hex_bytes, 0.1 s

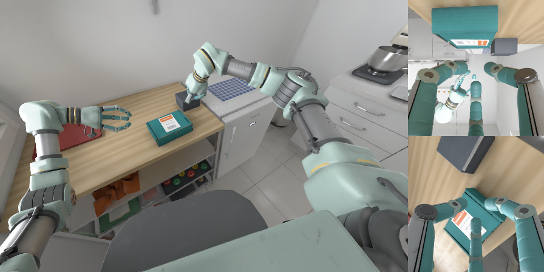R -59 364 580, -30 85 44, 49 53 -69, 30, tips 0 -23 147, 20 12 146, -20 11 147. L -336 394 450, 75 49 45, -66 43 62, 28, tips 0 22 147, 19 -11 146, -19 -11 147. Base. Head -15 48. Camera 1399, 0 75 67, 100 0 0

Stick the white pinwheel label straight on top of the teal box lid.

7C881180F800800800C91800800800800800800800800800800800800800800800CBE800800800800800800800800800800800800800800
